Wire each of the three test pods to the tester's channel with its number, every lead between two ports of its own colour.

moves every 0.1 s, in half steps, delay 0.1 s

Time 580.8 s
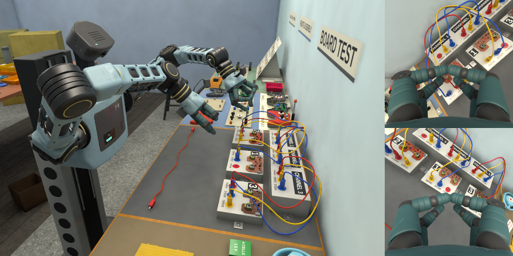C526 R513590447564577498532471410000t519496609i519508609m481517631r481483631e431543388 L551590498551577461419527448000t519504609i519492609m481483631r481517631e474559578

R443508444475474535500 L432510543539524515500
R441518442476474537500 L430516544541524515500
R439524443476474537500e483516471 L430522544541524517500e487490507
R438528441476474537500e481516474 L428526544541524517500e487490507
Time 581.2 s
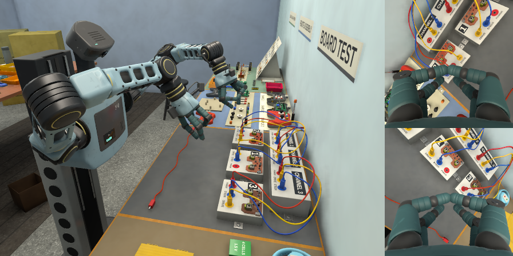C526 R505592439550586496550468419000t519496609i519508609m481517631r481483631e428545383 L541592504541587472412530464000t519504609i519492609m481483631r481517631e472558580

R438530439476474537500e484516475 L429528546541524517500e487492507
R438530439476474537500e486516475 L429528546541524515500e488496509
R438530441476472537500e486516477 L429528546539524515500e490496509
R436530441476472537500 L429528546539524515500e490498509
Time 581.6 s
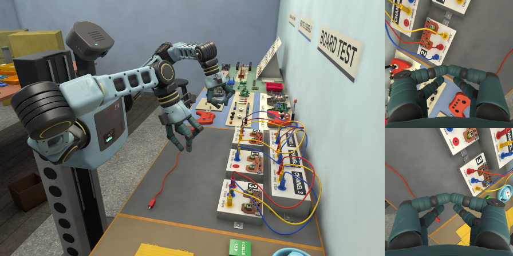C526 R494597429533594490568470433000t519496609i519508609m481517631r481483631e424548378 L528597512530595488405528484000t519504609i519492609m481483631r481517631e470557582

R434532442476474537500 L427530548541524517500e490498509
R436534441475474535500 L427534548541524517500e491498506
R438538441475474535500 L429536546541524517500
R439542443476474537500 L433540545541524517500
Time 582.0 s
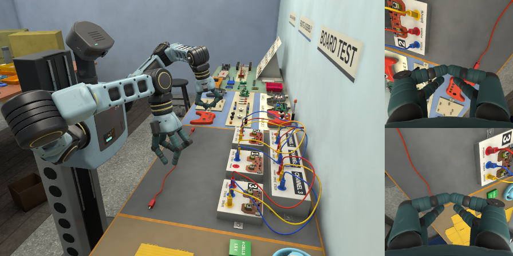C526 R482603418514597480585478452000t519496609i519508609m481517631r481483631e421552373 L515603522521597509402520506000t519504609i519492609m481483631r481517631e467557584

R442548446476474537500 L436548542541524515500
R445556452476474537500 L440554541539524515500
R453558460477476532500 L449558535536522514500
R461558466480478529500 L458556529532520513500
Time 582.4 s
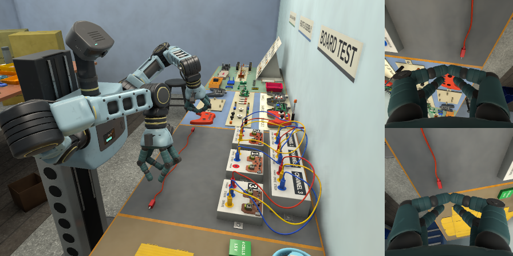C526 R473611410500595470594489466000t519496609i519508609m481517631r481483631e420554371 L505611529516595526403510521000t519504609i519492609m481483631r481517631e467558585

R472546476485484522500e513506501 L468546520525516510500
R479532482489488515500 L477532514518510508500
R487516491494494508500 L486518510
Le501494494
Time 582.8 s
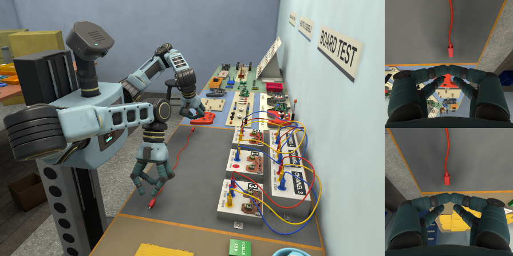C526 R468619405491592461597499476000t519496609i519508609m481517631r481483631e422556371 L500619533513591539405500531000t519504609i519492609m481483631r481517631e469559583

hold
R498500500
hold
hold
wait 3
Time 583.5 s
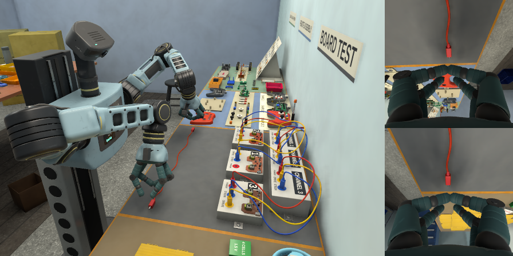C526 R468619405491591460597500476000t519496609i519508609m481517631r481483631e422556371 L500619533513591539405500531000t519504609i519492609m481483631r481517631e469558583

L498498500
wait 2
R500508510 L496508491
R503518522 L491518480500498500500
R507532535 L488532468500496500500
R508540541500502500500 L487540462500496500500
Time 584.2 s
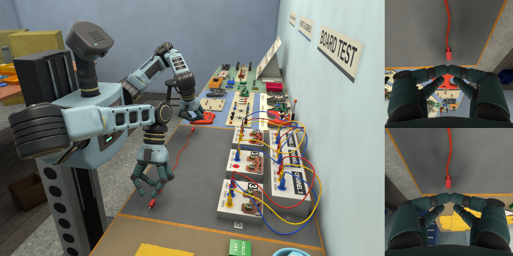C526 R468622408491591460597500476000t519496609i519508609m481517631r481483631e426556373 L499621530513591540405500530000t519504609i519492609m481483631r481517631e471558580

R507538535 L488540466500496500500
R504532526 L490534476
R501528514 L493528487498498500500
R499526506 L497526495
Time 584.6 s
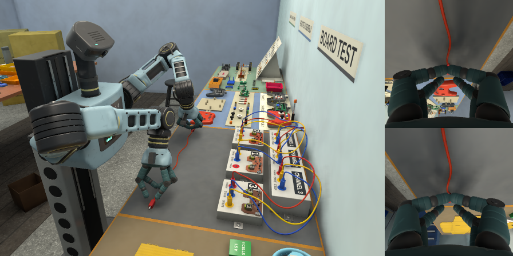C526 R470628413490591460597500476000t519496609i519508609m481517631r481483631e432556376 L498628525512591540404500528000t519504609i519492609m481483631r481517631e475557575

R499526502 L498526499
R498524500 L498524499
R498516500 L498516500
L498508500
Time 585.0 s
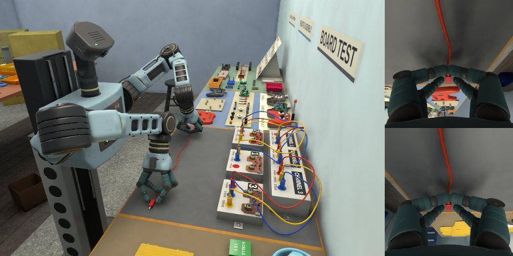C526 R470632413490591460597500476000t519496609i519508609m481517631r481483631e433557376 L497632525511591540404500528000t519504609i519492609m481483631r481517631e476558575

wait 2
R498500500
Lr500501500
Rr500501500 Lm500514495
Lm500515494r500497500
Lm500515494r500485494
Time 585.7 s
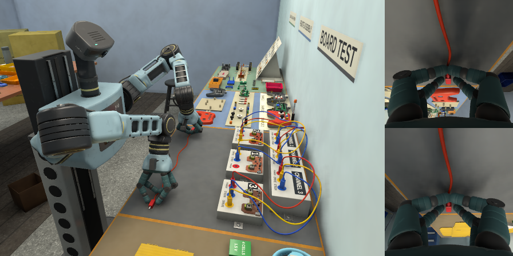C526 R470632413490591460597500476000t519496609i519508609m481517631r481483631e433558376 L497632525511591540404500528000t519504609i519492609m481488629r481517631e477559575

Rm500501499 Lm500514493
Rr500500499 Lm500514492
hold
Rr500499499
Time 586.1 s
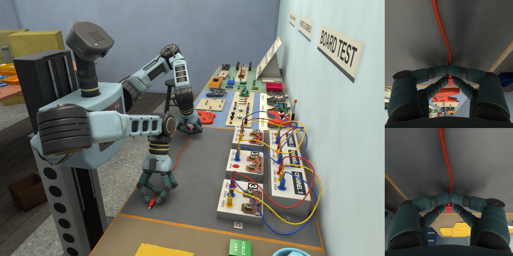C526 R470632413490591460597500476000t519496609i519508609m481517631r481484631e433558376 L497632525511591539404500528000t519504609i519492609m481493627r481515631e477559575

Rm500500501r500499500 Lm500513493
hold
Rr500500501
Rm500499500
Rm500498500
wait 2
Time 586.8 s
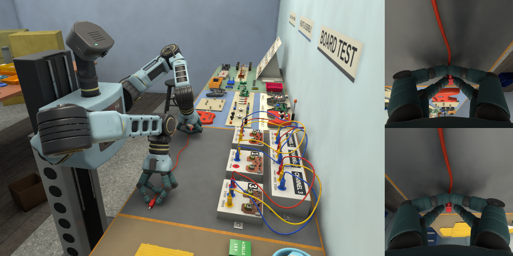C526 R470632414490591460597500476000t519496609i519508609m481516631r481483631e433558376 L497632525511591539404500528000t519504609i519492609m481493627r481516631e477559575

Rm500486495r500499500
Rm500485494r500503500
Rm500485494r500515494
Rm500486493
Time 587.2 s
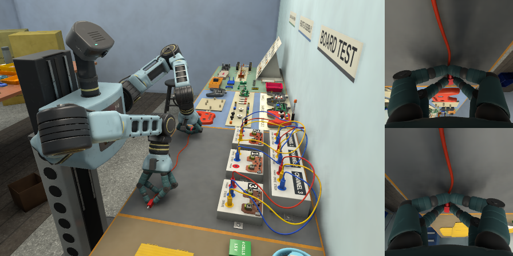C526 R470632414490591460597500476000t519496609i519508609m481507628r481483631e433558376 L497632525511591539404500528000t519504609i519492609m481493627r481516631e477559575

Rm500486492
hold
hold
hold
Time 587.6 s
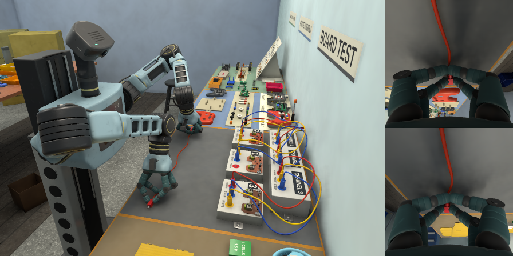C526 R470632413490591460597500476000t519496609i519508609m481507628r481484631e433558376 L497632525511591539404500528000t519504609i519492609m481493627r481516631e477559575

Rm500487493
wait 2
R499488502e497490503 L498486499
R501472504502500500500e491486504 L499470496
R508448508505504495500e484480502 L508448490495496497500e486482501
R518430514507510488500 L519432485488492495500e481480507
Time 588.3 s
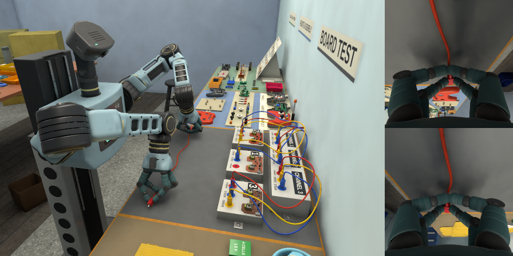C526 R470630414491591461597500476000t519496609i519508609m481507628r481484631e432556376 L498629524512591539404500528000t519504609i519492609m481493627r481516631e475557575

R529420520514516480500 L536422479480486493500
R541418523519520475500 L549418474471482491500
R547420526522524470500 L559420471466480488500
R549424525523526468500 L563422470464478486500
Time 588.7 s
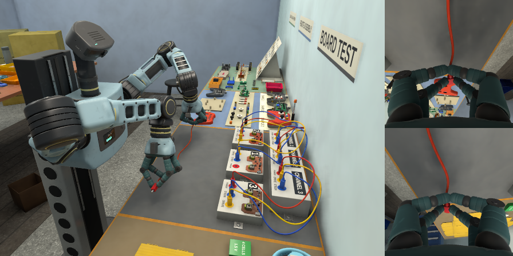C526 R475618417497595468594492468000t519496609i519508609m481507628r481484631e429553376 L503618521512594531402506521000t519504609i519492609m481493627r481516631e473556576

R550426527523526466500 L563426470463478484500
R549428525523526466500e483484504 L563428472465478484500e492494502
R547428526525526467500 L561428473465478484500e494492499
R547428526525526467500 L561428473464478486500e497492497
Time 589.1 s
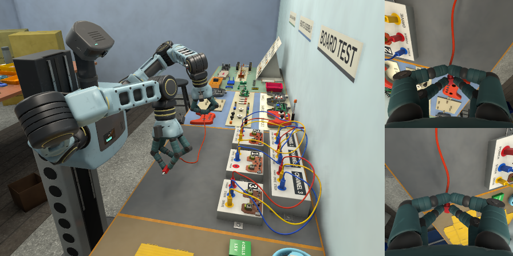C526 R485604422513597482584479450000t519496609i519508609m481507628r481484631e425551376 L516604515518598510402518503000t519504609i519492609m481493627r481516631e471555578

R547428526525526465500 L561428473464478486500e499494496
R547428524523526466500 L561428473464478486500
R547432524523526466500 L561430473463478484500
R549434523523524466500 L562432475463478484500
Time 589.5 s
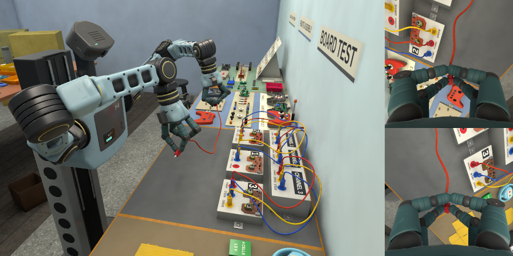C526 R494592427530595492570472434000t519496609i519508609m481507628r481484631e423548377 L527592510525596492404524486000t519504609i519492609m481493627r481516631e471554577

R551442525525524465500 L566440474463478484500
R553450524525524467500 L568450473463478484500
R555462522523524468500 L573462472463478484500
R554472520522524470500 L578472473463476484500e514506488
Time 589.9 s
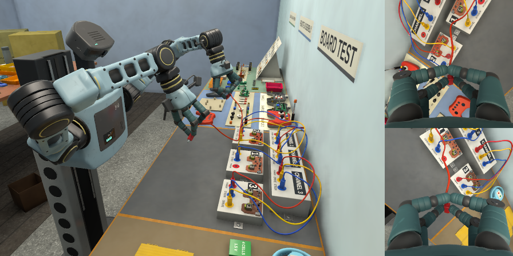C526 R503582431547588500554471421000t519496609i519508609m481507628r481484631e424547379 L538581505535590475409527468000t519504609i519492609m481493627r481516631e473554575

R556482519522522470500 L584484472461476485500e516510488
R556490519520522471500 L588494473461476483500e518514489
R560498518520522471500 L589502470461476483500
R560504518520522471500e516494515 L592508472461476483500
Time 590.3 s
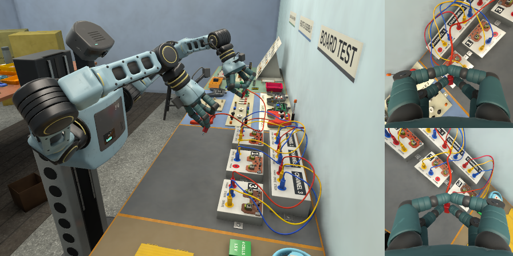C526 R514578435562579502537473411000t519496609i519508609m481507628r481484631e426546381 L554578499547580462417525449000t519504609i519492609m481493627r481516631e476556572

R560510518520522471500e518496516 L590512472461476483500
R558512517520520471500e521496518 L590514472461476483500
R554518518520522471500 L582518472461476483500
R550524519520522471500 L575524471461476485500
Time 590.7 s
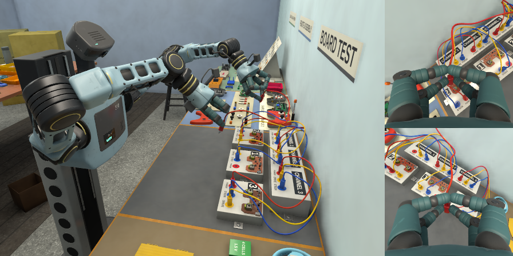C526 R524579437573569502523478405000t519496609i519508609m481507628r481484631e429546383 L568580495558567454426519435000t519504609i519492609m481493627r481516631e480559570

R544536522521524468500 L559530473464478486500
R537548524523524468500 L541538476468482487500
R525566527523524468500 L523548476472484488500
R514582525521522468500 L509560479477486489500
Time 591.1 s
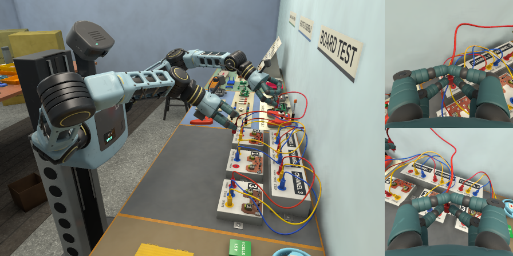C526 R533584441584555498506488401000t519496609i519508609m481507628r481484631e433546387 L580584490569551450437509423000t519504609i519492609m481493627r481516631e483563567

R510592522517516475500 L504566481484490492500e510520498
R508592517512510483500 L501566485488494495500
R507576511e541532515 L502556489
R503556503 L501542494
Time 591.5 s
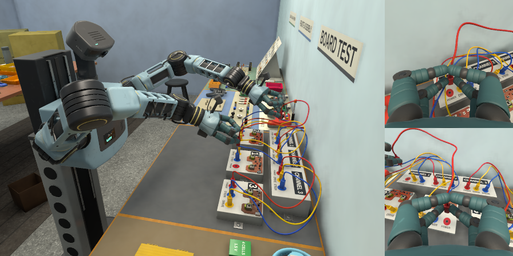C526 R536601445591541494494499400000t519496609i519508609m481507628r481484631e444552390 L582596487576542449443503418000t519504609i519492609m481493627r481516631e485566567

R500530502 L499522496
hold
hold
hold
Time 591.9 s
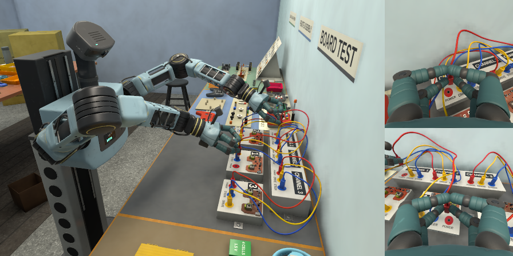C526 R536606445591541494493500400000t519496609i519508609m481507628r481484631e445554391 L583600486576541449443503418000t519504609i519492609m481493627r481516631e486568567

hold
hold
hold
hold
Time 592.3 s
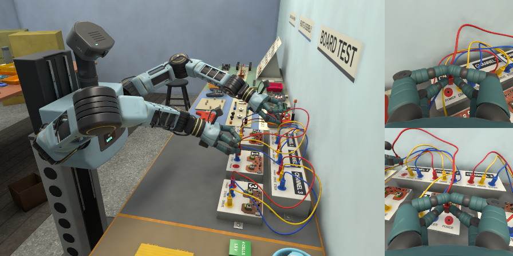C526 R537606445591541494493500400000t519496609i519508609m481507628r481484631e445554391 L583600486576541449443503418000t519504609i519492609m481493627r481516631e486568567

R493506498 L495508505498500499500
R489516497501502498500 L492516508495500497500
R485526497501502496500 L489524513490500494500
R483528498 L489528513490500494500
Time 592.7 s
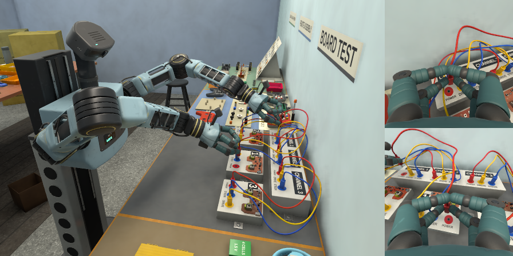C526 R536608445591540494493500400000t519496609i519508609m481507628r481484631e446555391 L582601487576540449443502418000t519504609i519492609m481493627r481516631e485570569

R485528497499500496500 L491528513490500494500
R489524497 L494524510493500496500
R495520495 L497520505
R500516498 L500516500
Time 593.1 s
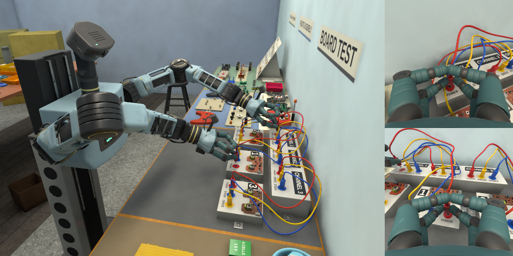C526 R534612445592538493493500400000t519496609i519508609m481507628r481484631e447557390 L581606489577535447444499417000t519504609i519492609m481493627r481516631e485575573

R501516498 L501512498
R504512499 L501514498
R502512500 L500514498
R502512500 L500516500
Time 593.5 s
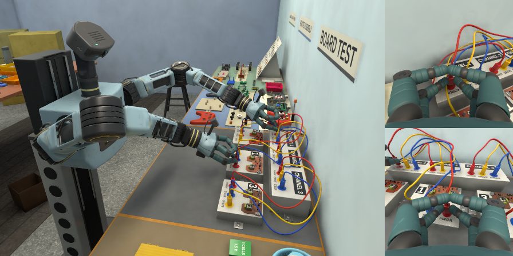C526 R534615444592538493493500400000t519496609i519508609m481507628r481484631e448559390 L581608489577534447443499418000t519504609i519492609m481493627r481516631e486578573

R501512498
hold
hold
hold
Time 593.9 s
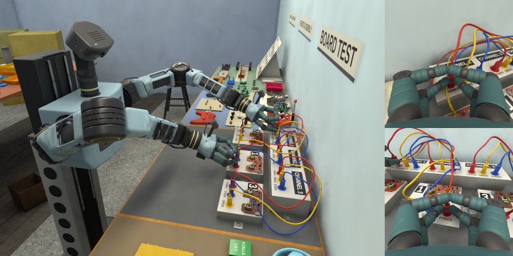C526 R534616444592538493493500400000t519496609i519508609m481506627r481484631e449559390 L581610489577534446443499418000t519504609i519492609m481494626r481516631e486579573

hold
hold
hold
Lm500507499r500495500
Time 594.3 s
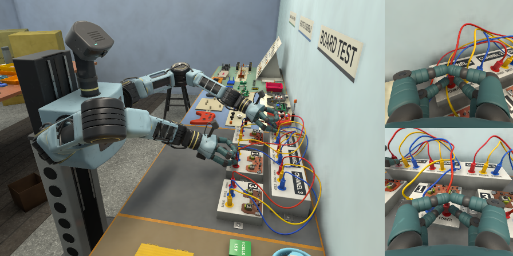C526 R534617444592538493493500400000t519496609i519508609m481506627r481483631e449559390 L581610489577534446443499418000t519504609i519492609m481494626r481516631e486579573

Lm500514492r500485494
hold
L500502498
Lm500511493
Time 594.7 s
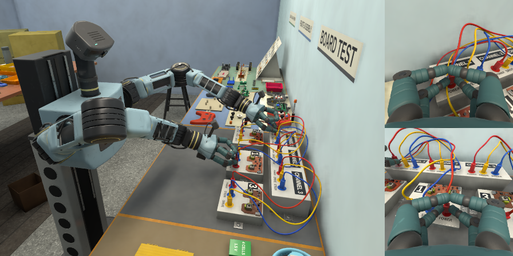C526 R534617444592538493493500400000t519496609i519508609m481506627r481483631e449559390 L582610489577534446443499418000t519504609i519492609m481496626r481518631e486579573

Lr500483493
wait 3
R500504500 L500506500
R500506498 L500512500
hold
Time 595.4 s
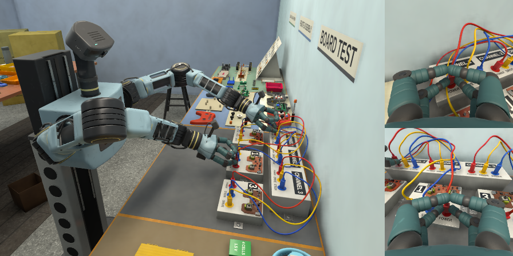C526 R534617444592538493493500400000t519496609i519508609m481506627r481483631e449559390 L582610489577534446443499418000t519504609i519492609m481495625r481517631e486580573

R501506498 L502510500
hold
hold
hold
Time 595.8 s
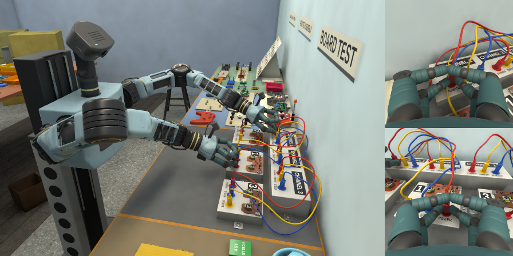C526 R535617444592538493493500400000t519496609i519508609m481506627r481483631e449560390 L582611489577534446443499418000t519504609i519492609m481496625r481518631e486580573

hold
hold
hold
hold
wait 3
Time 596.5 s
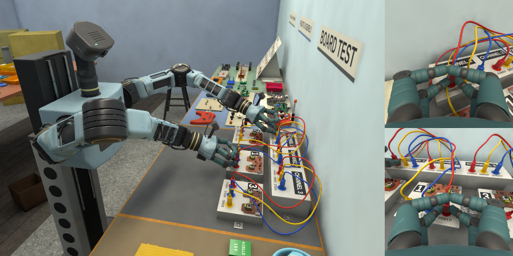C526 R535617444592538493493500400000t519496609i519508609m481506627r481483631e449560390 L582611489577534446443499418000t519504609i519492609m481496625r481518631e486580573

Lm500506497r500488495
Lm500489502r500503500
Lr500504500
Lm500489503r500504500
Lm500489502
Lm500492503r500499500
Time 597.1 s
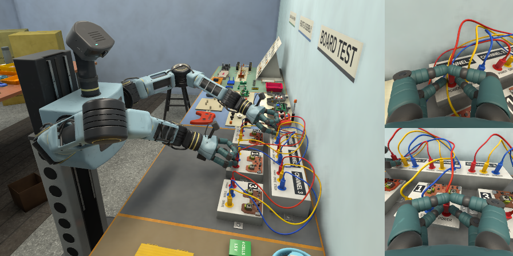C526 R535617444592538493493500400000t519496609i519508609m481506627r481483631e449560390 L582612489577534446443499418000t519504609i519492609m481487627r481521631e486580573

Lm500495503
Lm500499502
Lm500500502
hold
hold
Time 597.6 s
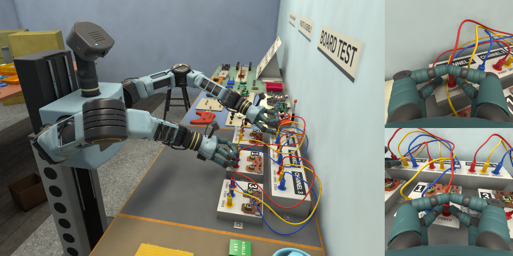C526 R535617444592538493493500400000t519496609i519508609m481506627r481483631e449560390 L582612489577534446443499418000t519504609i519492609m481480630r481520631e486580573

Rm500508500r500497500
Rm500506499r500496500
Rm500506499r500495500
Rm500508500r500497500
Rm500508503r500501500
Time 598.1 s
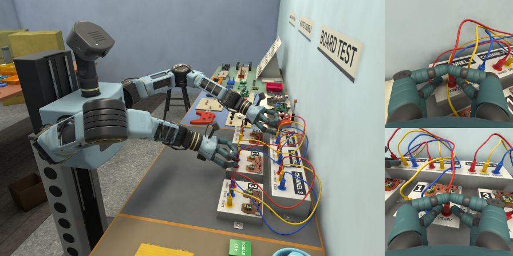C526 R535618444592538493493500400000t519496609i519508609m481512626r481479631e449560390 L582612489577534447443499418000t519504609i519492609m481480631r481520631e486580573

Rm500505503
Rm500502503r500503500
R498500500m500501502
hold
Rm500500501
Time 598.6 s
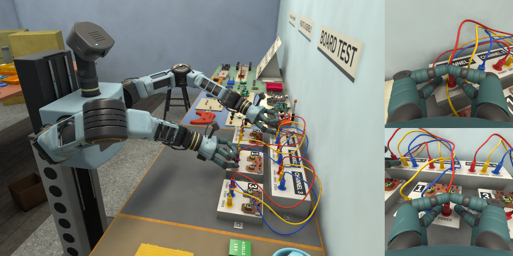C526 R535618444592538493493500400000t519496609i519508609m481518630r481482631e449560390 L582612489577534446443499418000t519504609i519492609m481480631r481520631e486580573

Rm500500501
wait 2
R498494500e499492506 L498492499
R499486502 L497484497
R501478504 L499474494
R501474504 L498468492
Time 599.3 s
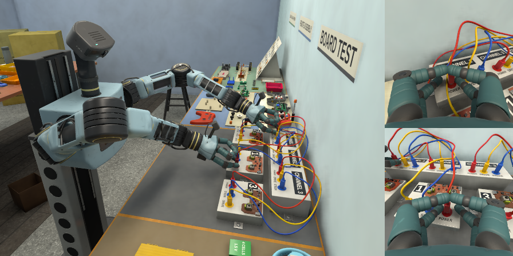C526 R535616445592538493493500400000t519496609i519508609m481518631r481482631e449558391 L582610489577534446443499418000t519504609i519492609m481480631r481520631e486579573

R501476504 L498466492e501474487
R501480504 L498472492e500478490
R500486502 Le500484492
hold
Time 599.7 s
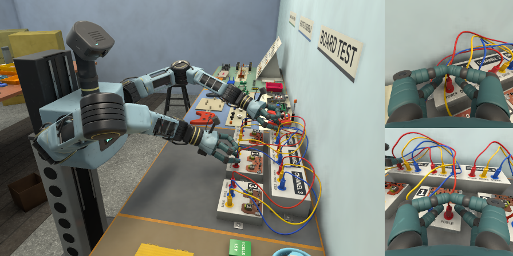C526 R535613445592538493493500400000t519496609i519508609m481518631r481482631e448557391 L582606488577534446443499418000t519504609i519492609m481480631r481520631e486576572

L498496500
hold
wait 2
Lm500505500r500496500
Lm500510499r500490499
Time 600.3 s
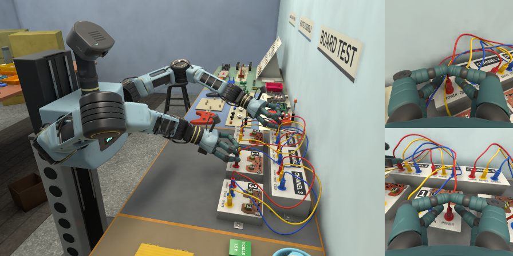C526 R536612445592538493493500400000t519496609i519508609m481518631r481482631e448556391 L582605488577534446443499418000t519504609i519492609m481480631r481520631e486575571

Lm500510499r500490499
Lm500511498r500489498
Lm500508498r500492498
Lm500506499r500494499
